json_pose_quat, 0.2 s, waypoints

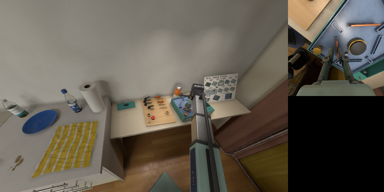R 669 366 105, 0 -1 -100, 95 31 0, 15. Base. Camera 10 230 789, 48 53 -70, 74 -67 0
{"arm": {"position": [0.669, 0.366, 0.105], "rotation": [0.004, 0.586, 0.810, -0.002], "gripper": 0.015}, "base": [0.000, 0.000, 0.000]}

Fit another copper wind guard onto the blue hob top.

{"arm": {"position": [0.664, 0.386, 0.129], "rotation": [0.004, 0.568, 0.823, -0.006], "gripper": 0.020}}
